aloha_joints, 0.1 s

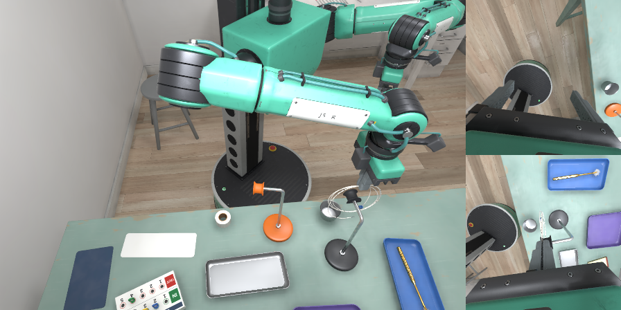R joints -36 137 42 104 125 -78 -9, 551 -288 255, 1 0 -100, 77 -64 0, 1. L joints 102 28 -78 119 108 -99 115, 424 54 234, 0 -1 -100, 37 -93 1, 110. Torso joints 514. Camera 625 -743 803, -49 43 -76, 70 71 -5
[1.788, 0.491, -1.370, 2.075, 1.888, -1.729, 2.010, 1.00, -0.625, 2.392, 0.733, 1.814, 2.176, -1.356, -0.166, 0.01, 0.514]

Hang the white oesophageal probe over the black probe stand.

[1.788, 0.491, -1.370, 2.075, 1.889, -1.729, 2.010, 1.00, -0.650, 2.398, 0.726, 1.804, 2.161, -1.332, -0.170, 0.00, 0.514]
